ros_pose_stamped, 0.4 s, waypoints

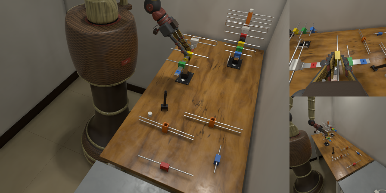R 416 223 219, 63 26 -73, 34 -94 -4, 19. Base. Camera 1010 -637 851, -53 51 -68, 69 72 0
pose: {position: {x: 0.4158, y: 0.2235, z: 0.2195}, orientation: {x: -0.917, y: -0.156, z: -0.359, w: 0.081}}
gripper: {position: 0.0190}
base: {forward: 0.0000, left: 0.0000, turn_left: 0.000}

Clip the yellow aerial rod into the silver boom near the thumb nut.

pose: {position: {x: 0.3956, y: 0.2268, z: 0.2011}, orientation: {x: -0.915, y: -0.171, z: -0.359, w: 0.070}}
gripper: {position: 0.0087}
base: {forward: -0.0001, left: 0.0001, turn_left: 0.000}
